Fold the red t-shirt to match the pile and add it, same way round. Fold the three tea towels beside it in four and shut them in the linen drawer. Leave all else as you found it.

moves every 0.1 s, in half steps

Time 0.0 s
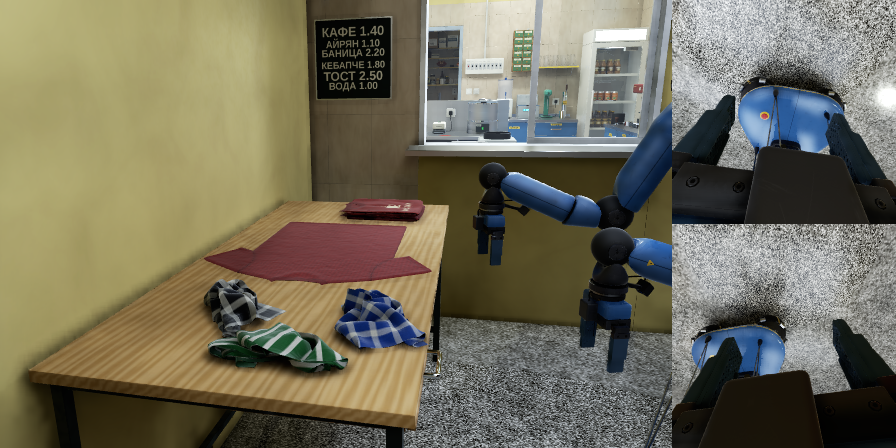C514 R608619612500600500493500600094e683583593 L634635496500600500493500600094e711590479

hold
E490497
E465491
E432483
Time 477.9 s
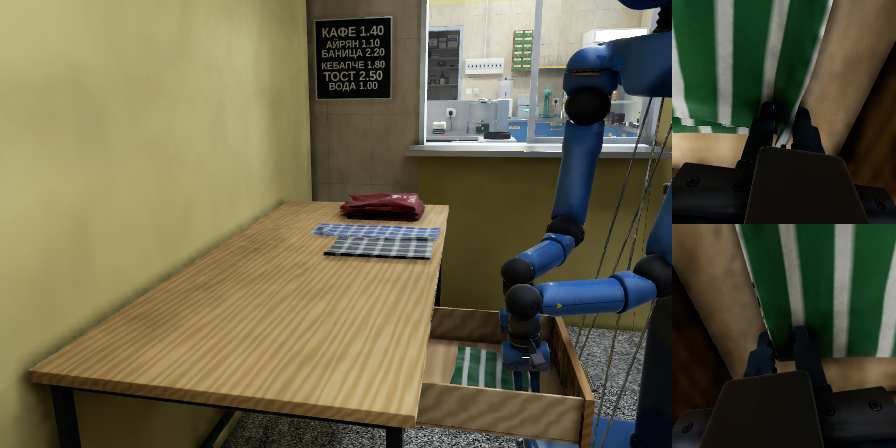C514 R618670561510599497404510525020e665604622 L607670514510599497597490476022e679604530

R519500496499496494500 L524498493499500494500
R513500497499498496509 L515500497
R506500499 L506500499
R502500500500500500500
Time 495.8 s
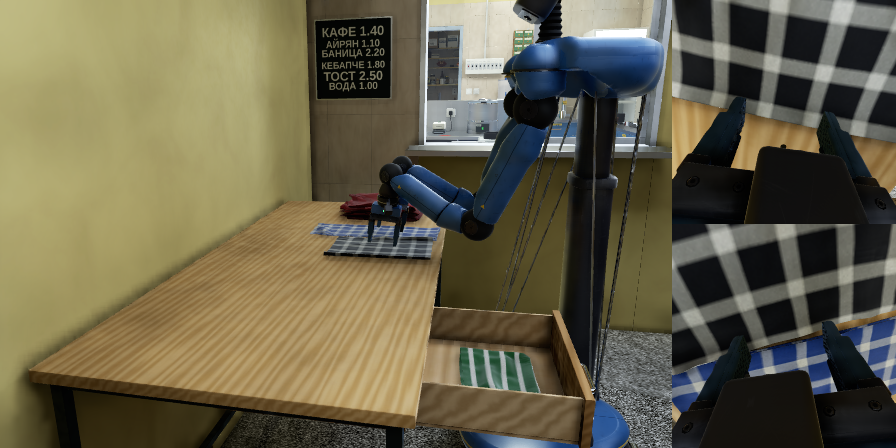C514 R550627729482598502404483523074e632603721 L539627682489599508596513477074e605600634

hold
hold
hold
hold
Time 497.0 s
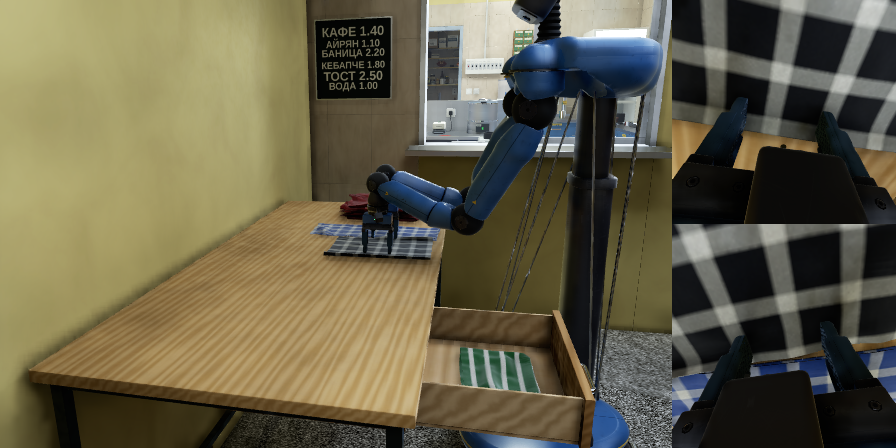C514 R545636730499600500402499520071e622599722 L535636683500600500598500479071e599596638

R500520500 L500520498498500499500
R500512500 L502512500
R500506500 L500506500
hold
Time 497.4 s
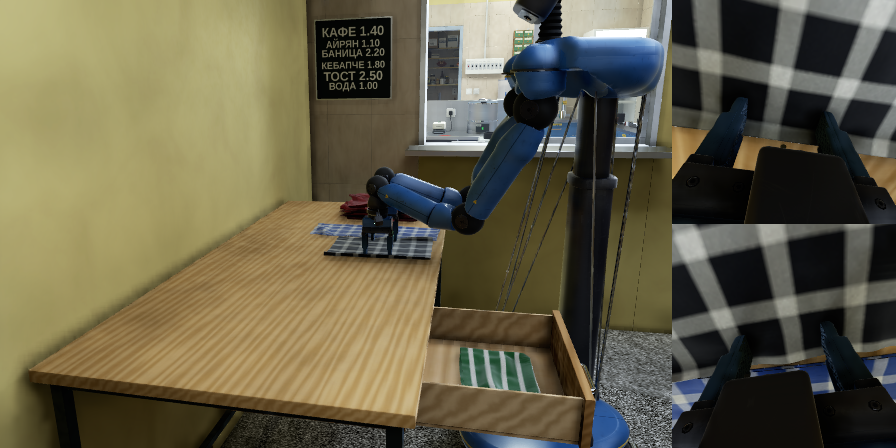C514 R545638730500600500402500520071e622599722 L535638683500600500598500479071e599596638

L500502500
hold
R502506500
R502506500500500500497 L500502500500500500497
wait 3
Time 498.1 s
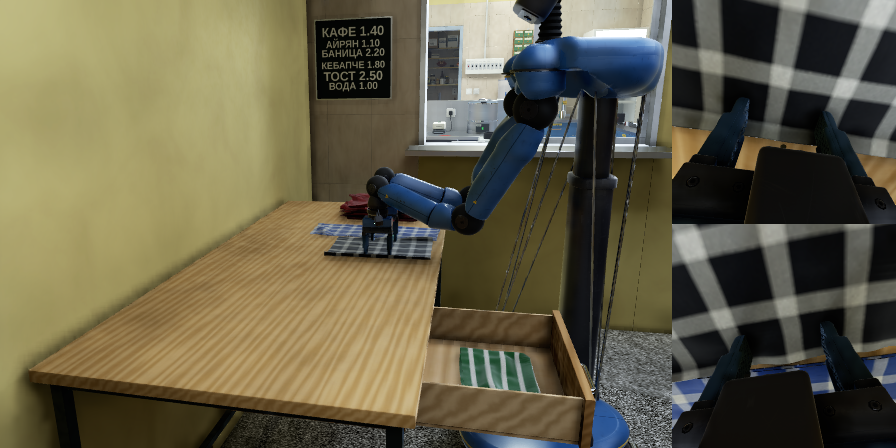C514 R545638730500600501402500520069e622599722 L535638683500600500598500479069e599596638

L500502500500500500497
R500506500498500500497
L500502500500500500497
R500506500500500500497
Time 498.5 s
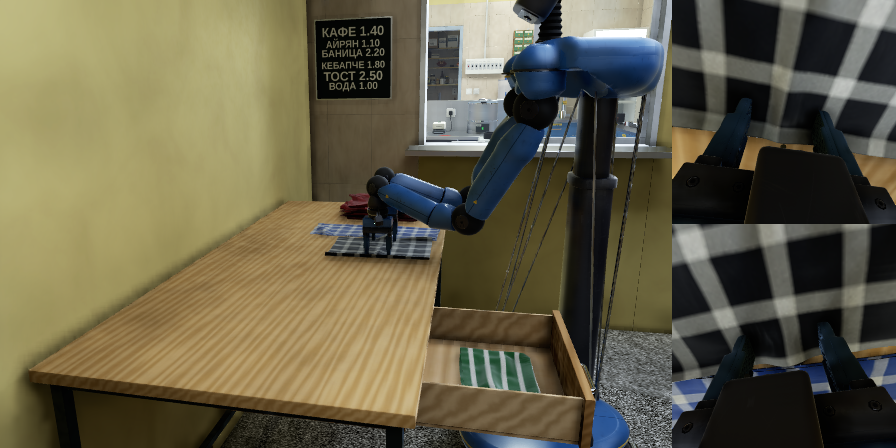C514 R545638730500600500402500520063e622599722 L535638683500600500598500479063e599596638

L498502500500500500497
R500506500500500500497
L500502500500500500497
R502506500500500500497
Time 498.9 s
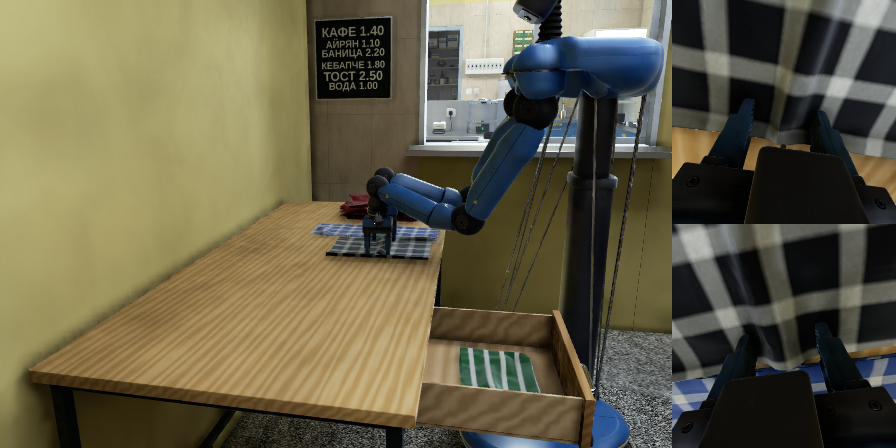C514 R545638730500600501402500520058e622599722 L535638683500600500598500479057e599596638

L500502500500500500497
R500506500498500500497
L498502500500500500497
R500506500500500500497
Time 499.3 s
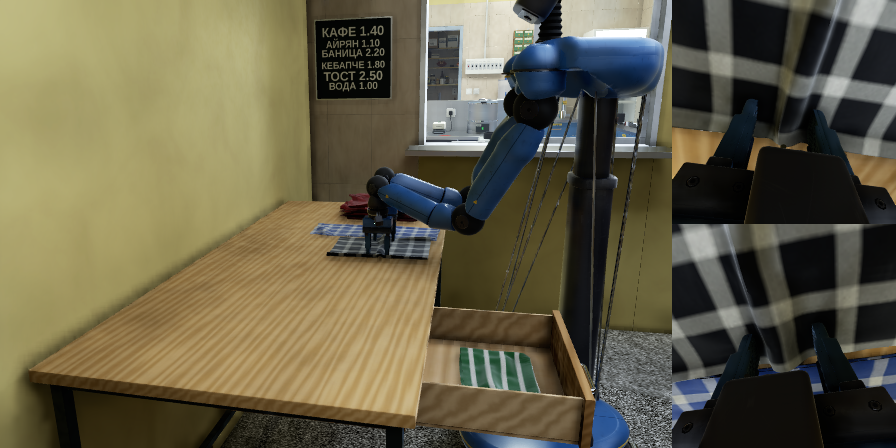C514 R545638730500600500402500520053e622599722 L535638683500600500598500479052e599596638

L498502500500500500497
R500506500500500500497
L500502500500500500497
R502506500498500500497
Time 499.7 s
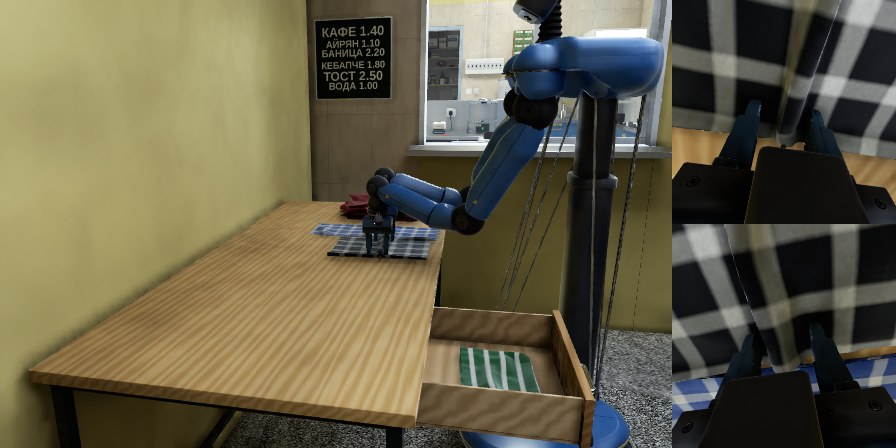C514 R545638730500600501402500520048e622599722 L535638683500600500598500479046e599596638

L500502500500500500497
R500506500500500500497
L500502500500500500497
R500506500500500500497
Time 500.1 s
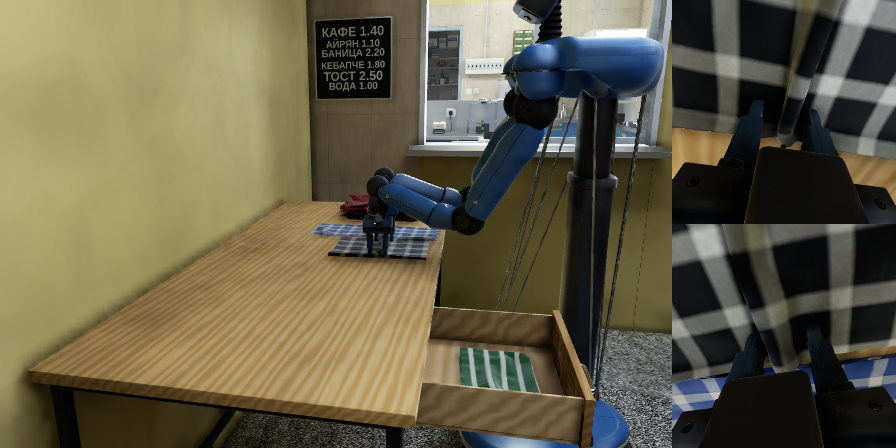C514 R545638730500600501402500520042e622599722 L536638683500600500598500479040e599596638

L498502500500500500497
R500506502498500500497
L498502500500500500497
R502506500500500500497
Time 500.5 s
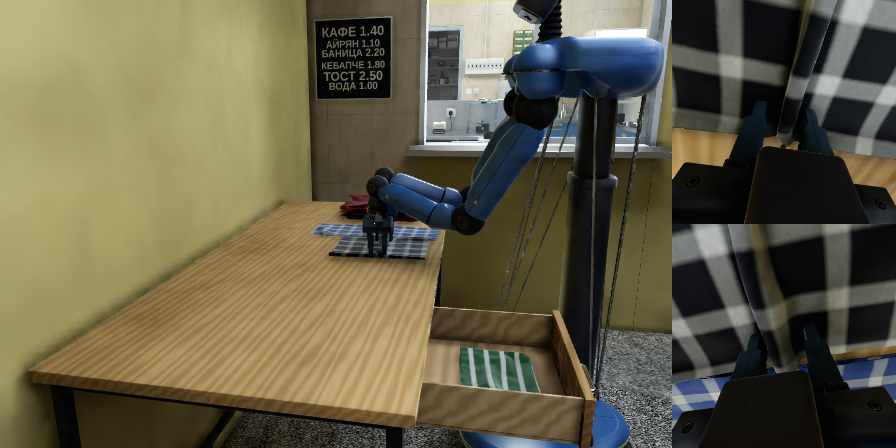C514 R545638730500600500402500520037e622599722 L535638683500600500598500479035e599596638

L500502500500500500497
R500506500500500500497
L500502500500500500497
R500506500500500500497
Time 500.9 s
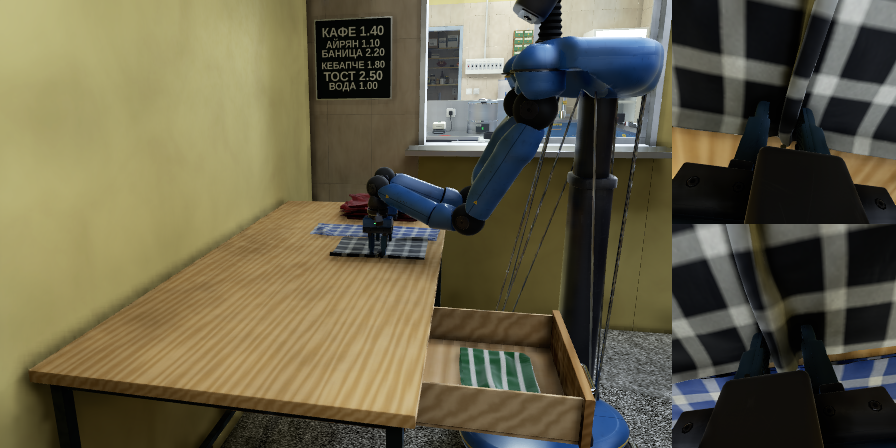C514 R545638730500600501402499520032e622599722 L536638683500600500598500479029e599596638

L498502500500500498497
R502506501498500500497
L498502500500500500497
R500506500500500500497
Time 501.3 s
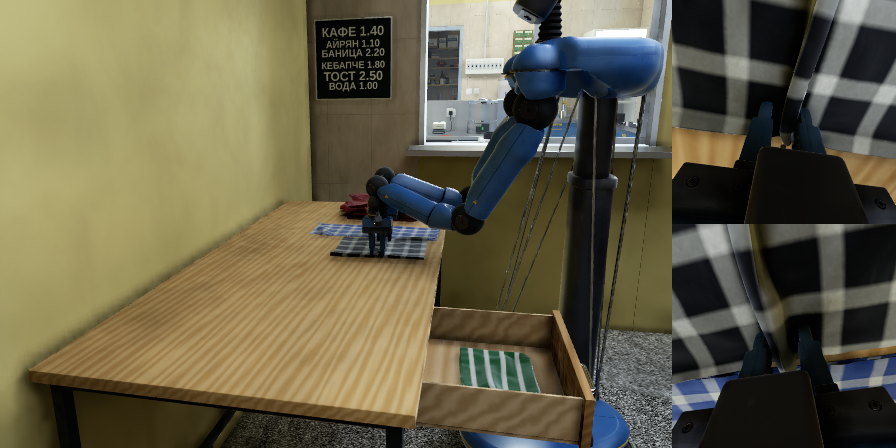C514 R545638730499600500402499520027e622599722 L535638683500600500598500479024e599596638

L500502500500500500497
R500506500500500500497
L498502500500500500497
R500506500500500500497
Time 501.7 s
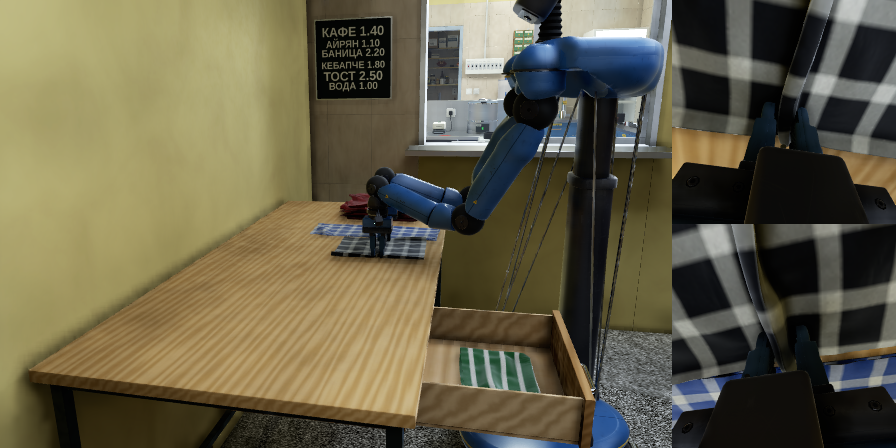C514 R545638730499600500402499520022e622599722 L535638683500600500598500479019e599596638

L498502500500500500497
R500506500500500498497
L500502500500500500497
R500506502498500500497
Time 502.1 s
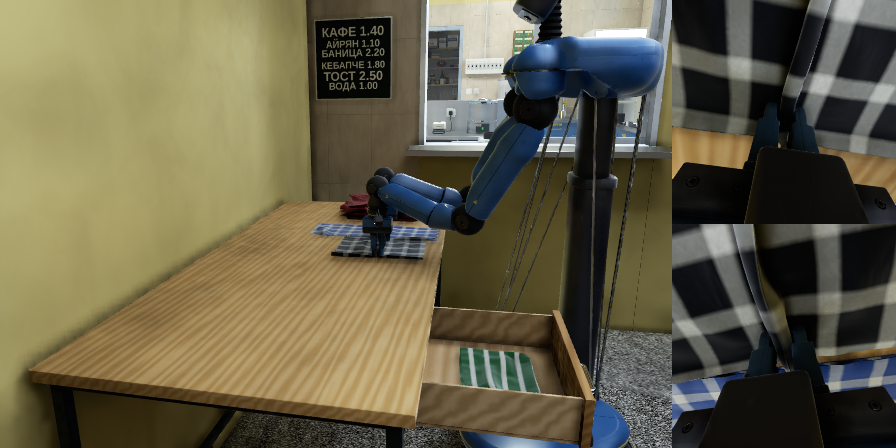C514 R545638730500600500402500520017e622599722 L535638683500600500598500479014e599596638

L498502500500500500497
R502506500500500500497
hold
R500506500500500500497
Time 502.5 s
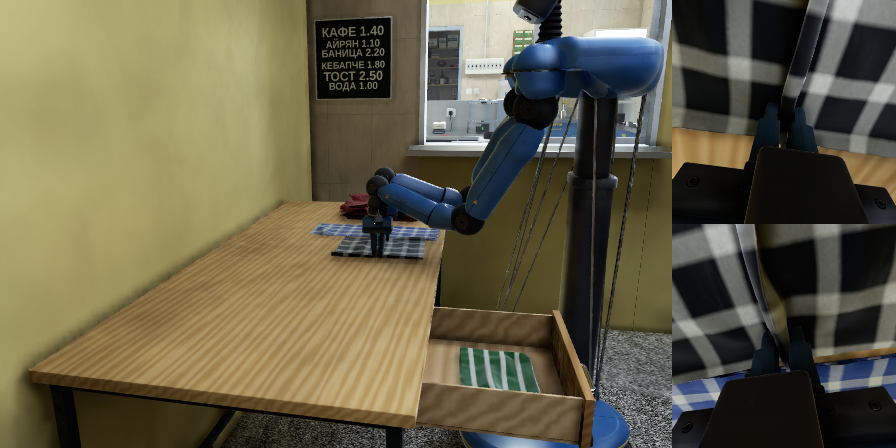C514 R545638730500600500402500520013e622599722 L535638683500600500598500479013e599596638

L498502500500500500497
R502506500500500500497
hold
R500506502500500498497
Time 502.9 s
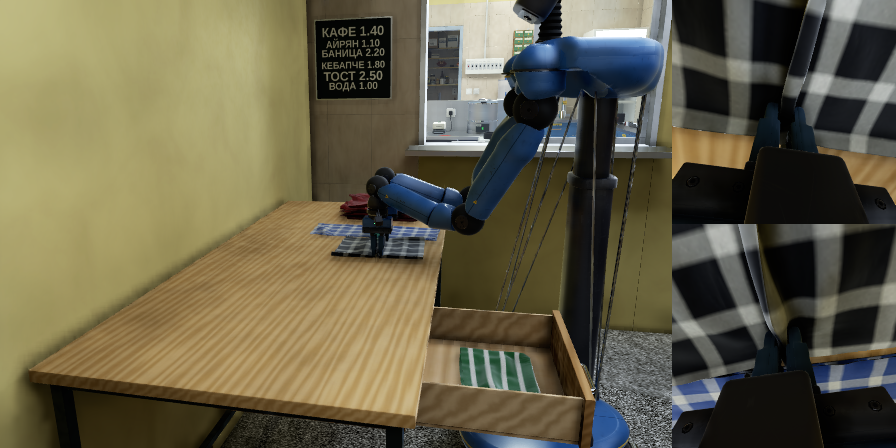C514 R545638730499600501402499520007e622599722 L535638683500600500598500479013e599596638

hold
hold
hold
R500506500498500500497
hold
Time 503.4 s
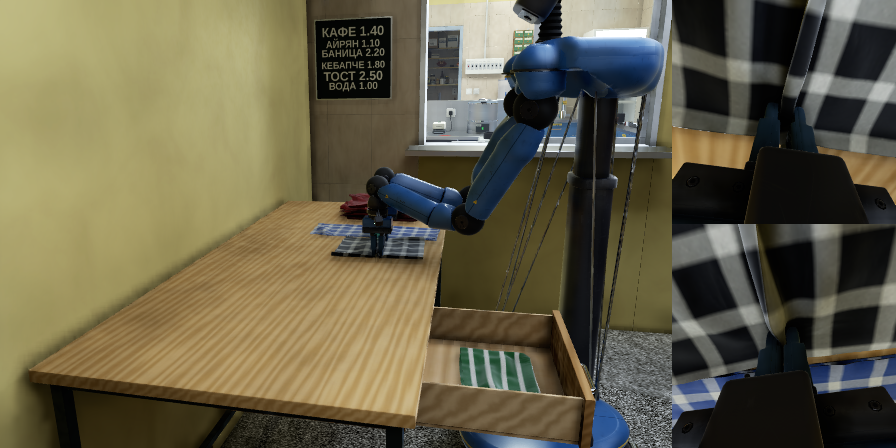C514 R545638730500600500402500520006e622599722 L535638683500600500598500479013e599596638

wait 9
L498502500500500500495
R500504502
hold
hold
hold
hold
hold
R500502500 L498500500
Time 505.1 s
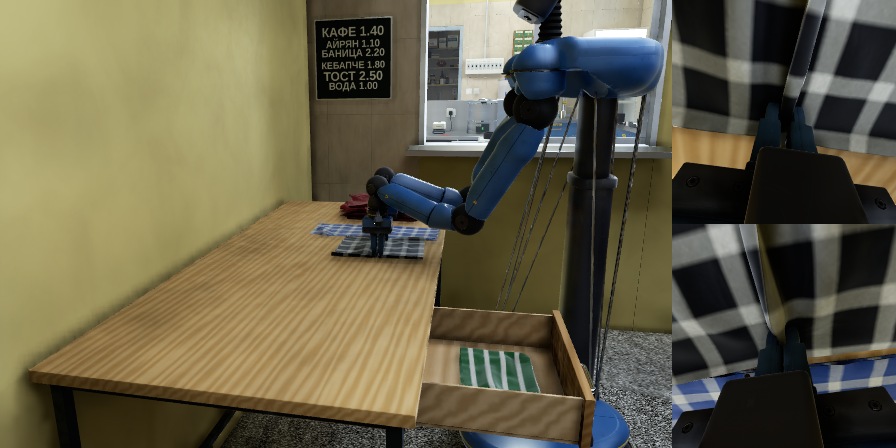C514 R545638730500600500402500520006e622599722 L535638683500600500598500479012e599596638

R500500500 L498498500
R500494502 L498492500500500500490
R502486501500500502500 L500486500
R502480500502500508500 L500480500501500506500
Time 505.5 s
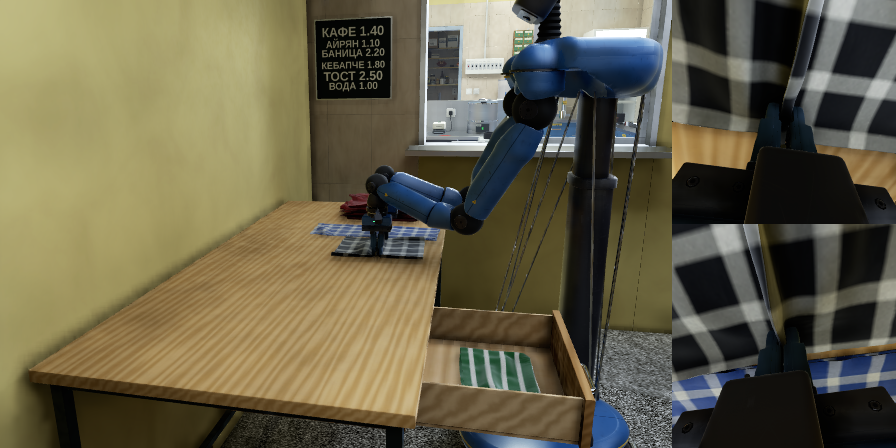C514 R545636730499600500402499520006e622599722 L535636683500600500598500479011e599596638

R502476500503502512500 L500474500503500512500
R502470500503502514500 L502468500501500514495
R502466500504500516500 L500466500501500514495
R500462500504500516500 L500464500503502514495
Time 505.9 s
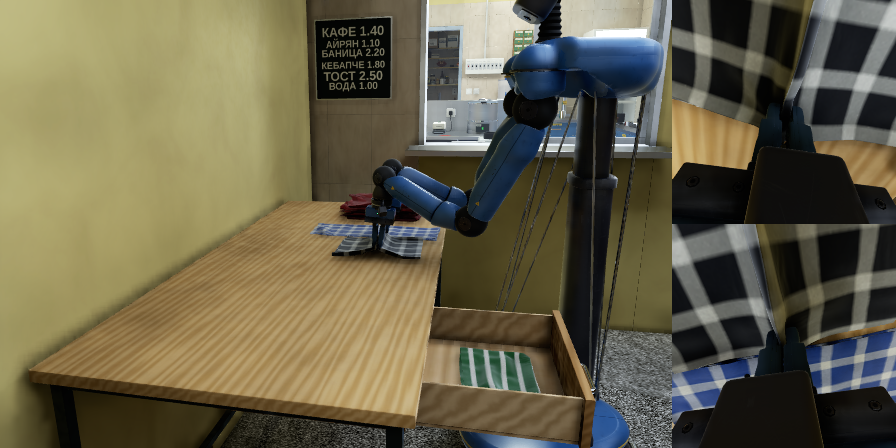C514 R545629730488599503403487521006e626601721 L535629683489599502597511479010e601597637

R500464502503500514500 L500464498503502512500
R502470501502500510500 L500470498502500508500
R502480500501502506500 L500480500501500506500
R500492500
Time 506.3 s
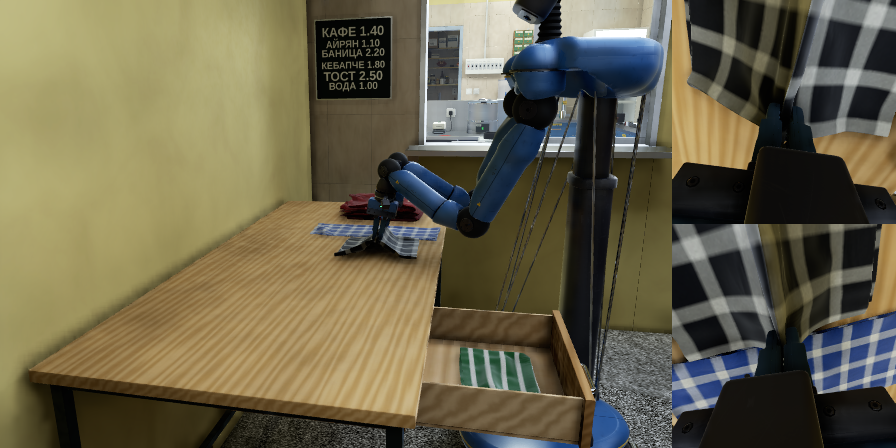C514 R545623730481598504404481521006e628601721 L535623683483599504596517478010e603598637

R500498500 L500498500
hold
hold
R500490500501500504500 L500492500500500502500
R500480500501500506500 L500480500501500506500
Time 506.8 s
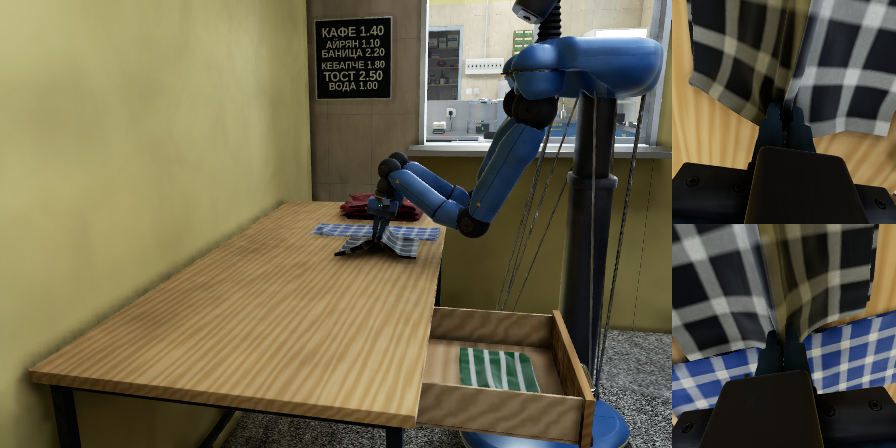C514 R545622730480598504404480521006e628601721 L535622683483598504596518478010e603598637

R502468500502500510500 L500466498503502512500
R502456500504502516500 L500456498502502516500
R501450498505502519500 L498450499502502518500
R500450498505502519500 L496450499505502519500
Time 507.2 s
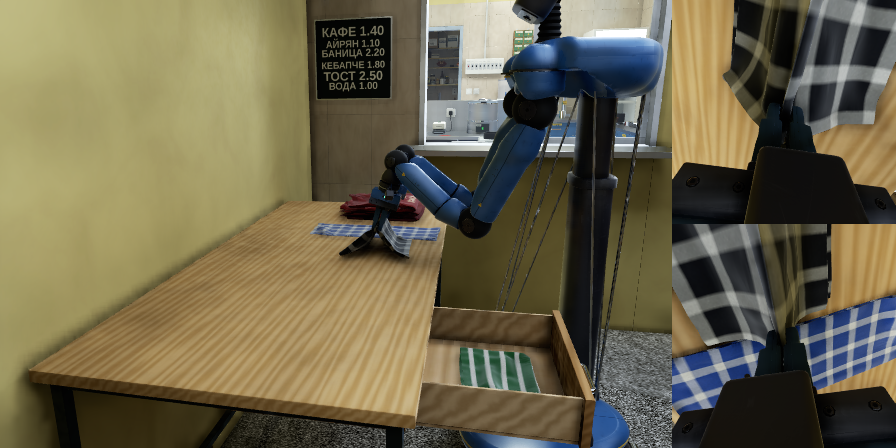C514 R545614730470595507407469521006e630602720 L534613683472596506593529478010e604599637

R500454498504502518500 L494454499505502519500
R499458496504502518500 L491458498502502518500
R499462496503502520500 L491462498502502518500
R497466495503504520500 L489466496505504519500
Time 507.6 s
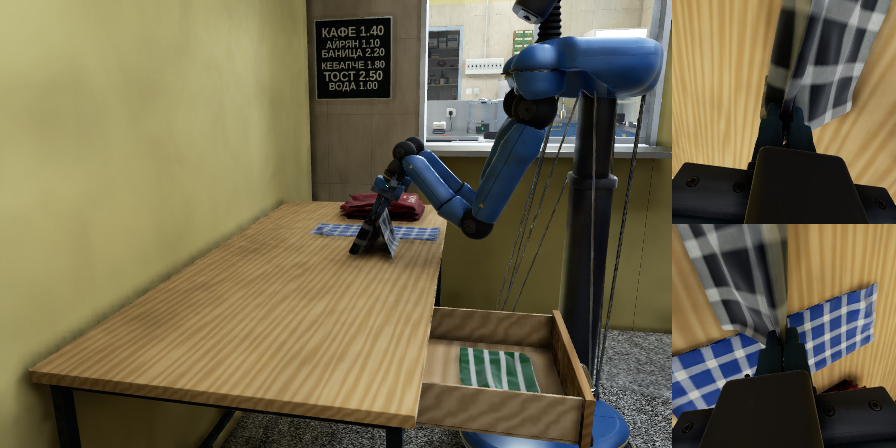C514 R545604729457590510413456522006e632603720 L533604683459591510588542477010e606599637

R495470489505512513500 L484472492506512515500
R491474478504522509500 L474474486504520509500
R484476465504526507500 L459476475504524507500
R476478452503526505500 L447476467504526507500
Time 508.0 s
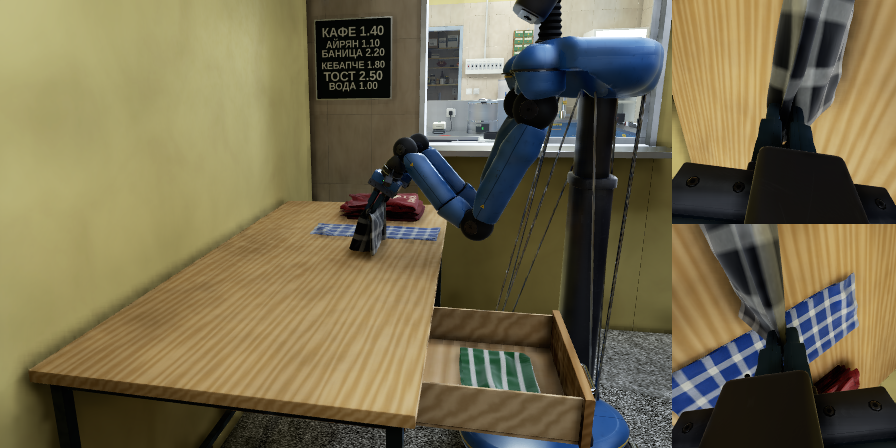C514 R543598725451585519421448532006e630602716 L527598680453586519580551468010e604599634

R473480438503524505500 L437480459504526507500
R469482431504524507500 L429482453504526507500
R467484428504524507500 L425484450506524509500
R467488430503522505500 L425488450504522507500
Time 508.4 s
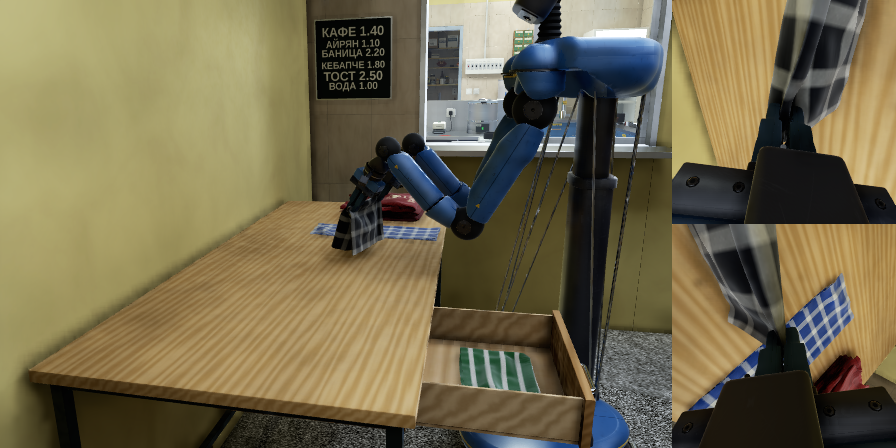C514 R536594710452582531431443544006e622599708 L512594670453583531569556455010e596597629

R475492444503516503500 L441492460503516505500
R485496464500510502500 L463496476503510503500
R494498485500506502500 L485498489
hold
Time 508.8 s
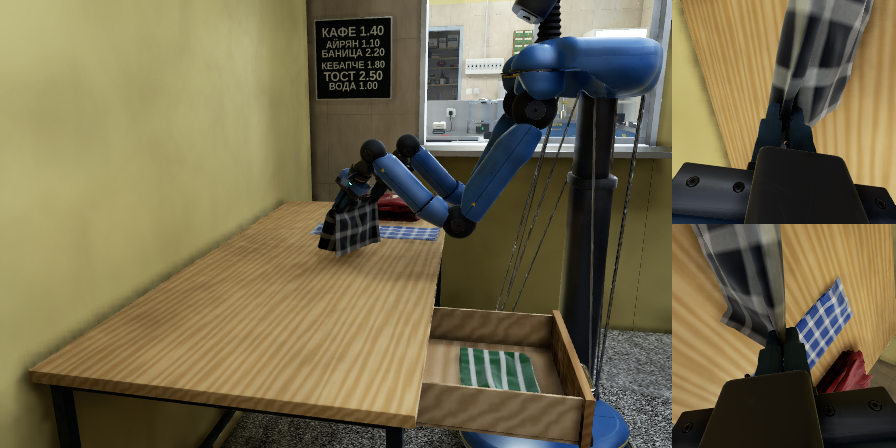C514 R532593701454581537436441550006e618596702 L502593664455581537564558450010e590595625

L500496502499500502500
L500498500
hold
hold
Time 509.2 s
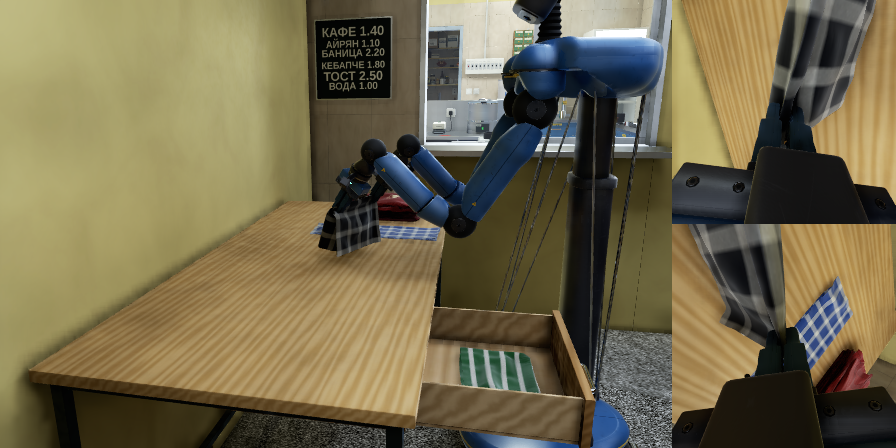C514 R532593701453581537437441550006e618596702 L502593664454581536563559449010e590595625

hold
hold
hold
hold
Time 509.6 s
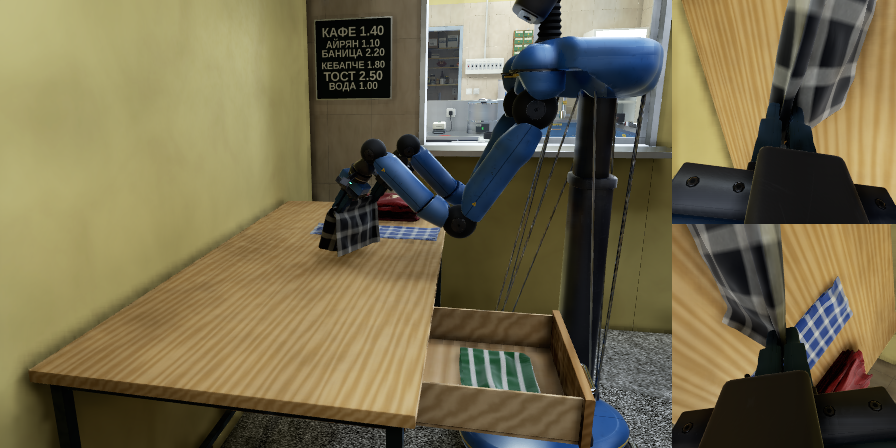C514 R532593701453581537437441550006e618596702 L502593664454581536563559449010e590595625

hold
hold
hold
hold
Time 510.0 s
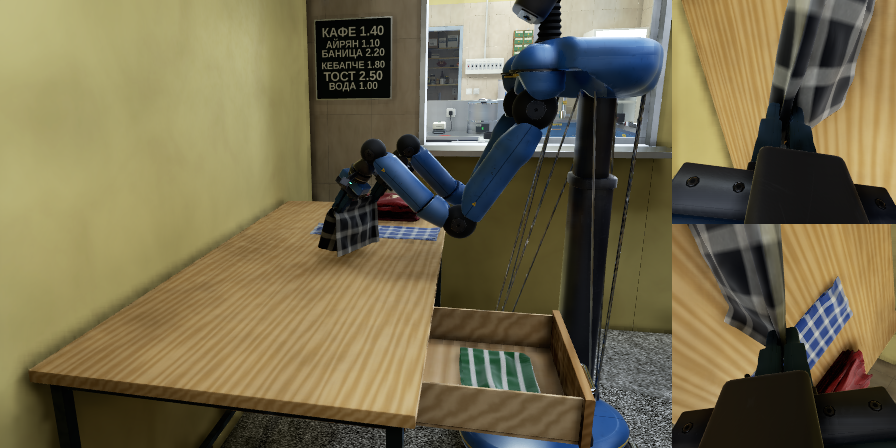C514 R532593701454581537437441550006e618596702 L502593664454581536563559449010e590595625

hold
hold
hold
B496501502
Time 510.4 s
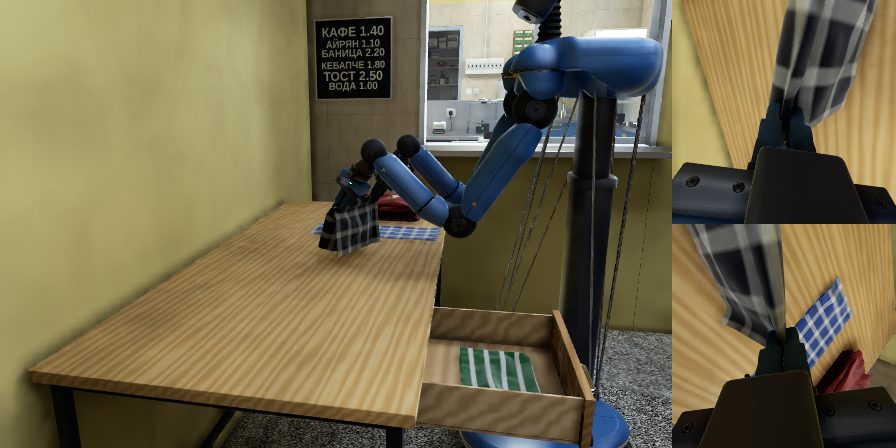C514 R532593701453581537437441550006e618596702 L502593664454581536563559449010e590595625

B486505507
B472510514
B459514520
B450517524
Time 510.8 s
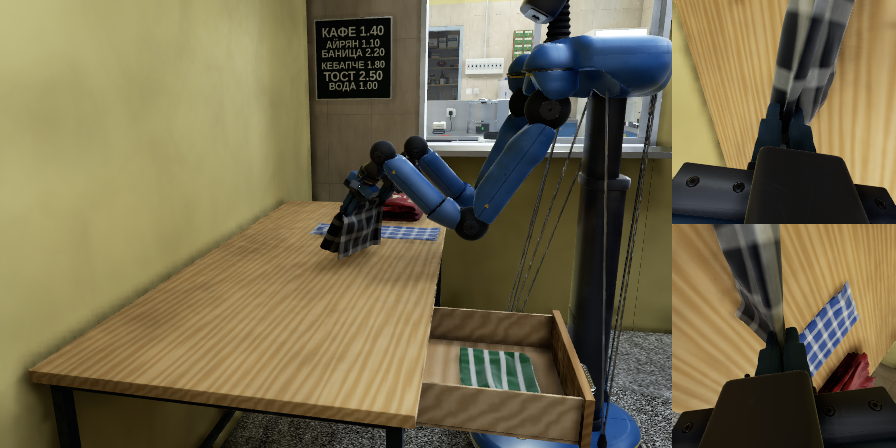C514 R539594691453581535434441547006e626596694 L511594652453581534565558451010e601595617

B446519526
B445519527
B449517525
B457514521
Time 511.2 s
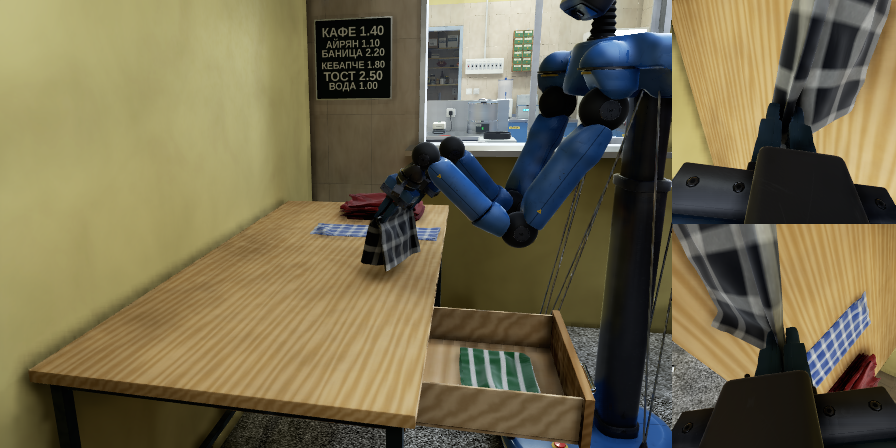C514 R561593666449580531431441542006e645596678 L536593625450581531568559457010e627595598

L496502504 B468511516
B480507511
L494504504500500498500 B493504505
B500507507
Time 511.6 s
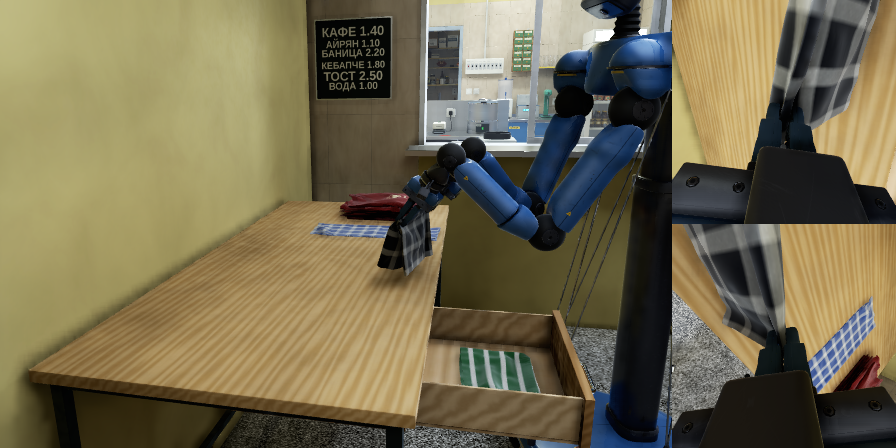C514 R570593657448580529430440539006e654596671 L547592615449581529570559460010e638595591

B501517515
R496502498 B499530524
B497540532
B496548539
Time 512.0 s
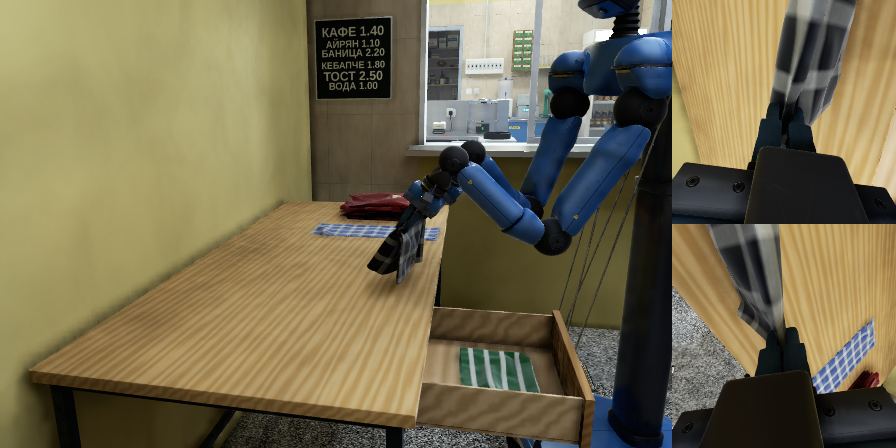C514 R567594638447581525427441535006e651596656 L546593594448581525573558464010e640595575

B496552542
B496552543
B496549541
L500498504 B497544538
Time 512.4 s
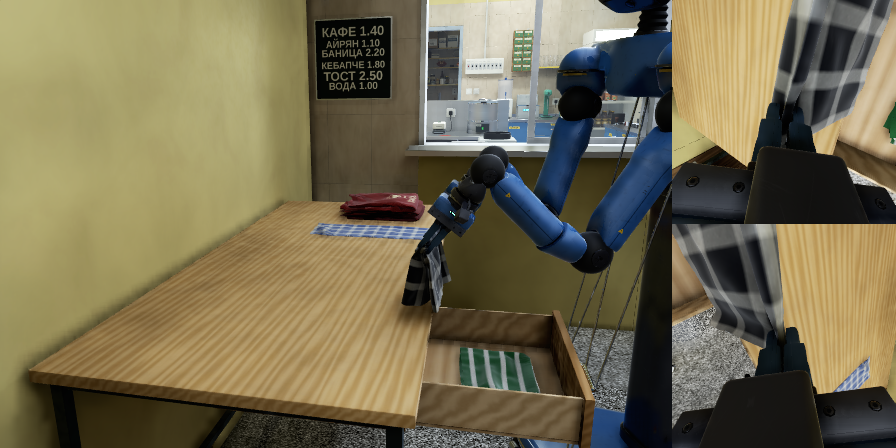C514 R569593595444581518423441525006e649596626 L554593549445581519577559475010e650595544

B498537532
B499528525
B499518515
hold
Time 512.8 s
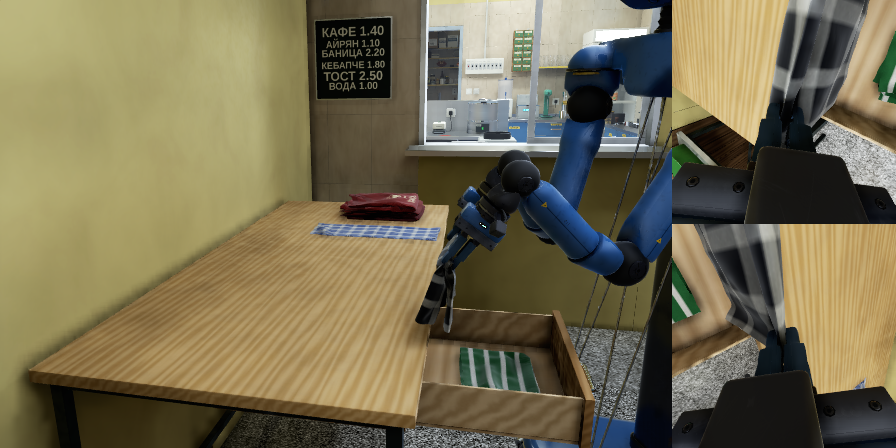C514 R573593570442580514422441518006e650596608 L562593523443581515579559481010e657595526

hold
hold
hold
hold
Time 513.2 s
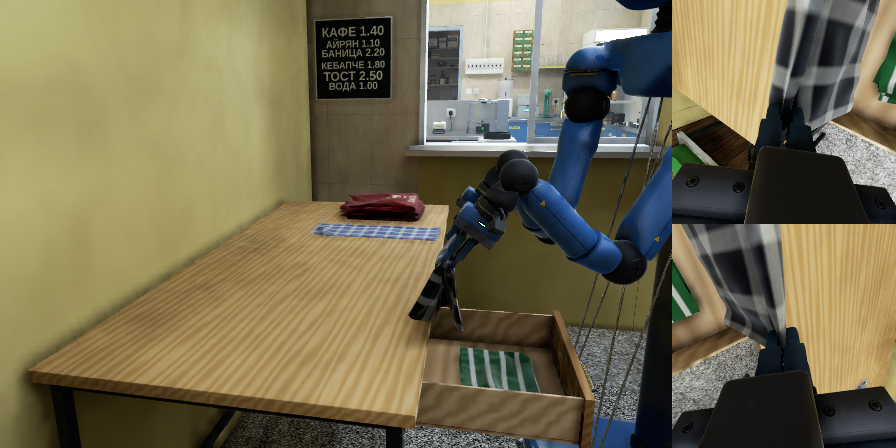C514 R572593573443581514422441519006e650596608 L561593526443581514579558480010e657595527

hold
hold
hold
hold
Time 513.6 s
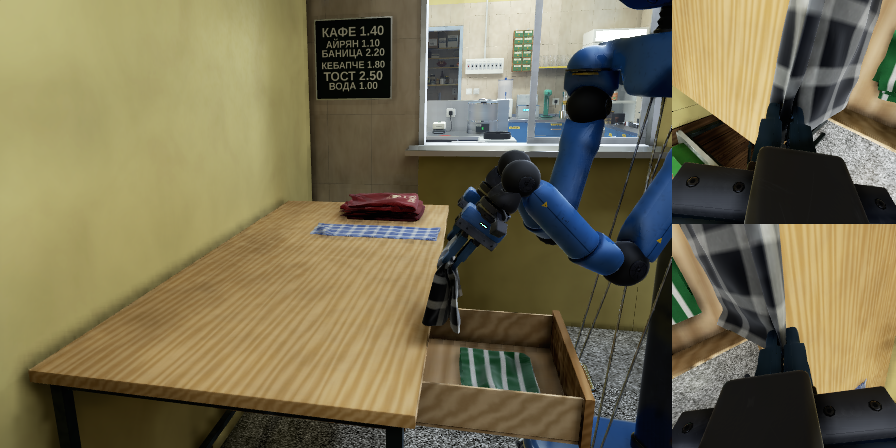C514 R573593571442581514422441519006e650596608 L561593524443581514579559481010e657595526

hold
hold
hold
hold
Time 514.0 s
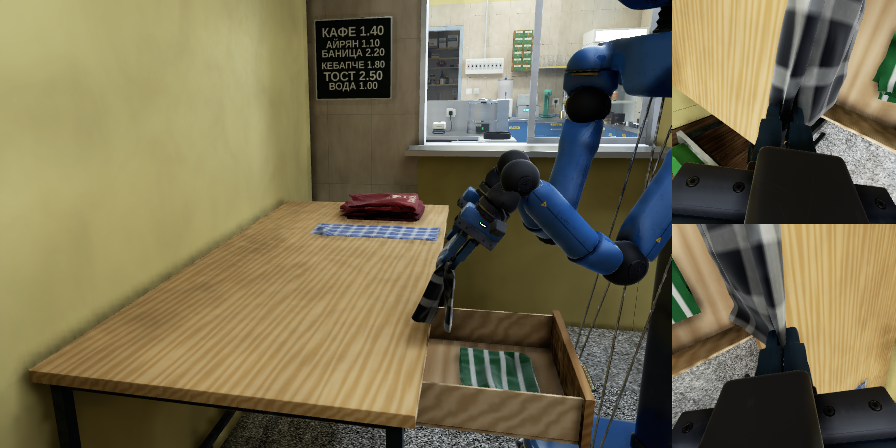C514 R573593571442581514422441519006e650596608 L561593524443581514579559481010e657595526

hold
hold
R500508500499500496500 L500508500498500498500
R500518500498500491500 L500518500498500491500
